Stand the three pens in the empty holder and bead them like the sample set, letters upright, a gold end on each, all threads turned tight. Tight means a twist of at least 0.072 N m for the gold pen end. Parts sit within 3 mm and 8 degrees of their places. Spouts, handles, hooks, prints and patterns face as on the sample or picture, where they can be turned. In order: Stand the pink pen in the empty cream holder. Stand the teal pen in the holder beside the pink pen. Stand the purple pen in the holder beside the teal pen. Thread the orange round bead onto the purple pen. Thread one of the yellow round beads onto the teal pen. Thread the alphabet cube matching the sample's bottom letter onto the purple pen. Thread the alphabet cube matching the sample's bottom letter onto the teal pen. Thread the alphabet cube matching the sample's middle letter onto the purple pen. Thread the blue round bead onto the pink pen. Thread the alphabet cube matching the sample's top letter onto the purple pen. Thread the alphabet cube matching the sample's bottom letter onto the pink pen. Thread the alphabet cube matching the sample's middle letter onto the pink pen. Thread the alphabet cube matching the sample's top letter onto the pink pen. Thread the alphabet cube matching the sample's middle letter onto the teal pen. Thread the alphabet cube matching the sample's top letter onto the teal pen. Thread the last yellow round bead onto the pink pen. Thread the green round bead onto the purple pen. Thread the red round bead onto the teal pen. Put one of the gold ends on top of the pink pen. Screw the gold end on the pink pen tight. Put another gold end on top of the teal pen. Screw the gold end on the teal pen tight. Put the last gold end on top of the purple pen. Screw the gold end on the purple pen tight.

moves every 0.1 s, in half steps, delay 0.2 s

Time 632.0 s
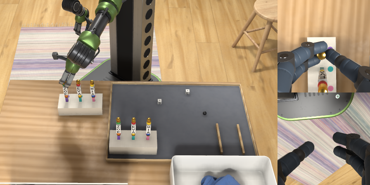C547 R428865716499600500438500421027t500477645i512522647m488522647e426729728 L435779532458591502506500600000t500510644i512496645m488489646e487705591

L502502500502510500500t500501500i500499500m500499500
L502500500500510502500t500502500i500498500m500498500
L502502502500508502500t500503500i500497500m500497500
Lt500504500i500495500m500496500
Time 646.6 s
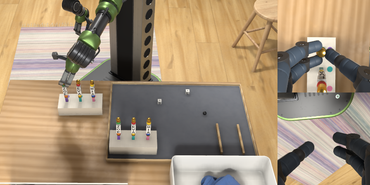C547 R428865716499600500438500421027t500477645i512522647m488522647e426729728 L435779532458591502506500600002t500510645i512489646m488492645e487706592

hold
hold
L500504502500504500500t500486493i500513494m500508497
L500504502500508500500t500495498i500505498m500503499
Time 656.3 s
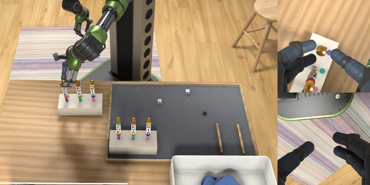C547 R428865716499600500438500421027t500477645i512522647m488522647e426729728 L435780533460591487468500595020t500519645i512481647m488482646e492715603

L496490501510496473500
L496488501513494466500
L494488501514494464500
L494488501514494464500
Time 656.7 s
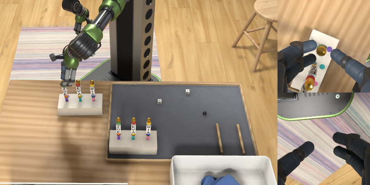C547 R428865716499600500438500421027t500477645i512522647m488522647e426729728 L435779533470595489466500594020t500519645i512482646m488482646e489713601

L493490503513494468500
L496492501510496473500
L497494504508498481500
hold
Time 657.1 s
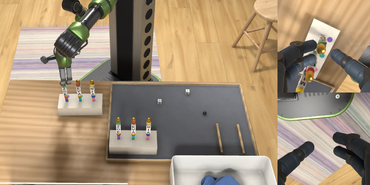C547 R428865716499600500438500421027t500477645i512522647m488522647e426729728 L434777533492600497463500593020t500519645i512482646m488482646e482706595

L500498502501498496500
hold
hold
hold
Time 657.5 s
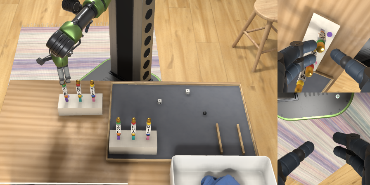C547 R428865716499600500438500421027t500477645i512522647m488522647e426729729 L434776533500600500461500592020t500519645i512482646m488482646e479703592

L500502500500458500500
L498502500500414500500
L500502500500382500500
L500500500500376502500
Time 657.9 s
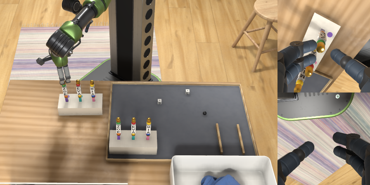C547 R428865716499600500438500421027t500477645i512522647m488522647e426729729 L433776533501600500455501589020t500519645i512482646m488482646e480704593

L500500500500374502500
L500500500498374502500
L500500500498374502500
L500500500498382502500
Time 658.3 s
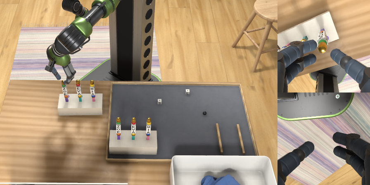C547 R428865716499600500438500421027t500477645i512522647m488522647e426729729 L433776532501600500406501535020t500519645i512482646m488482646e487714603

L498504498500420502500
L498510498500460502500t500498500i500503500m500503500
L500518498t500497499i500502499m500502499
L502522500t500498500i500502500m500502500
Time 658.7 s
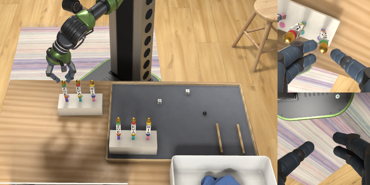C547 R428865716499600500438500421027t500477645i512522647m488522647e426729728 L433776532500600500406500465020t500519645i512482646m488482646e490720614

L502518500t500498500i500502500m500502500
Lt500500501i500501501m500501501
Lt500498500i500502500m500502500
Lt500497500i500504500m500504500
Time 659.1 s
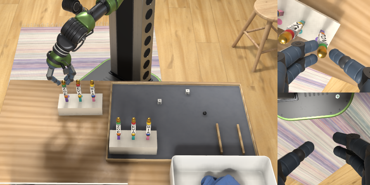C547 R428865716499600500438500421027t500477645i512522647m488522647e426729728 L433779531500600500408500460015t500516645i512484646m488484646e490720614

Lt500495500i500505500m500505500
Li500505500m500505500
Lt500496500i500505500m500505500
Lt500499500i500501500m500501500
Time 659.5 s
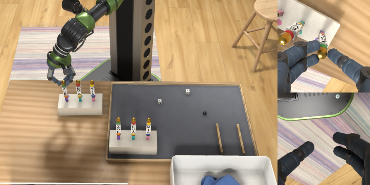C547 R428865716499600500438500421027t500477645i512522647m488522647e426729728 L433779531500600500408500460009t500514645i512487647m488487647e490720614

Lt500496498i500503498m500503498
L500502502500502500500t500493497i500504498m500505498
L501502504500510500500m500505498
L501500504500520500500i500505498m500505498
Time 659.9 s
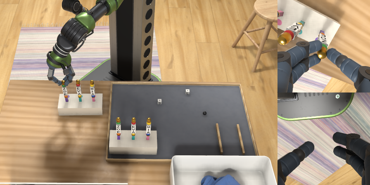C547 R428865716499600500438500421027t500477645i512522647m488522647e426729728 L433779531500600500408500460006t500512646i512489647m488489647e490720614

L503500505500526500500
L503500505500526500500
L504500503500526500500
L502500502500528500500
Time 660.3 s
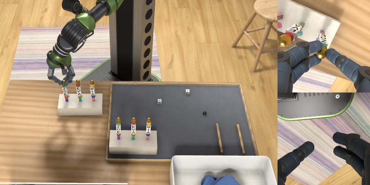C547 R428865716499600500438500421027t500477645i512522647m488522647e426729728 L433779531500600500405500470005t500511645i512489646m488490646e490719613

L502500502500528500500t500495498m500503499
L500500502500528500500t500497499i500503499m500502499
L502500502500524500500t500499500i500501500m500501500
L502500502500520502500t500501500i500499500m500499500
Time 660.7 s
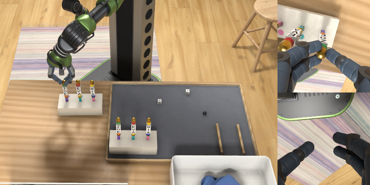C547 R428865716499600500438500421027t500477645i512522647m488522647e426729728 L433779532500600500401500487004t500511645i512489646m488490646e490718611

L502500502500518500500t500502500i500498500m500498500
L500502500500516500500t500503500i500497500m500496500
Lt500504500i500496500m500495500
Lt500505500i500496500m500494500
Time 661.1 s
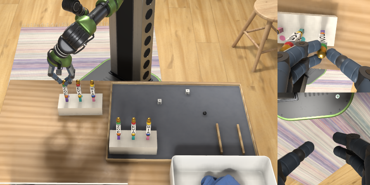C547 R428865716499600500438500421027t500477645i512522647m488522647e426729728 L433779532500600500400500500007t500513645i512487647m488490646e489718609

L502500502
hold
hold
L502496502
